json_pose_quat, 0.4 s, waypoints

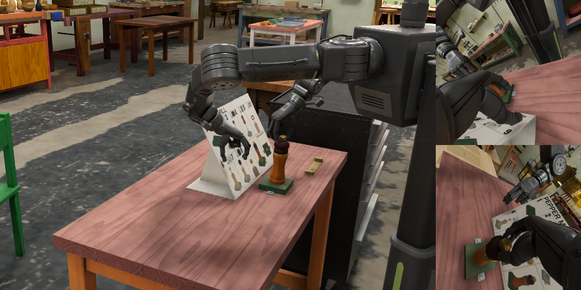R 390 102 179, -1 -3 -100, 24 97 -3, 27, tips 12 20 104, 21 60 105, 5 60 104, -8 36 47, -19 35 43. L 384 299 152, -10 -8 -99, 38 92 -11, 50, tips 12 -8 105, 20 -70 105, 5 -71 105, -8 -34 56, -18 -33 51. Base. Camera -707 1139 690, 77 -54 -34, -57 -82 4
{"right": {"position": [0.390, 0.102, 0.179], "rotation": [0.005, -0.121, -0.993, 0.013], "gripper": 0.027, "thumb": [0.012, 0.020, 0.104], "index": [0.021, 0.060, 0.105], "middle": [0.005, 0.060, 0.104], "ring": [-0.008, 0.036, 0.047], "little": [-0.019, 0.035, 0.043]}, "left": {"position": [0.384, 0.299, 0.152], "rotation": [0.039, -0.197, -0.978, 0.050], "gripper": 0.050, "thumb": [0.012, -0.008, 0.105], "index": [0.020, -0.070, 0.105], "middle": [0.005, -0.071, 0.105], "ring": [-0.008, -0.034, 0.056], "little": [-0.018, -0.033, 0.051]}, "base": [0.000, 0.000, 0.000]}

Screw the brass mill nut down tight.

{"right": {"position": [0.397, 0.104, 0.183], "rotation": [0.001, 0.270, -0.963, 0.003], "gripper": 0.031, "thumb": [0.012, 0.018, 0.104], "index": [0.020, 0.062, 0.105], "middle": [0.006, 0.061, 0.106], "ring": [-0.008, 0.034, 0.053], "little": [-0.018, 0.033, 0.048]}, "left": {"position": [0.384, 0.300, 0.152], "thumb": [0.013, -0.008, 0.105], "index": [0.020, -0.070, 0.106], "ring": [-0.008, -0.033, 0.055]}}
